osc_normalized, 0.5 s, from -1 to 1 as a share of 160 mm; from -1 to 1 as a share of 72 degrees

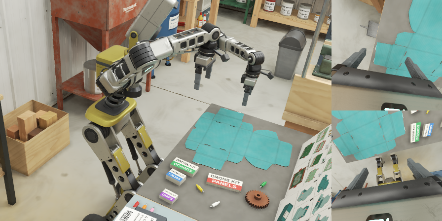R 398 -68 304, 0 0 -100, 0 -100 0, 110. L 531 247 120, 0 0 -100, 10 -99 0, 110. Base. Camera 842 -1420 1020, -34 78 -53, 89 45 9

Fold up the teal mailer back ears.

[0.332, -0.116, -0.428, -0.001, 0.001, 0.026, -0.15, 0.032, -0.018, -0.104, 0.000, 0.000, 0.000, -0.14, 0.000, 0.000, 0.000]
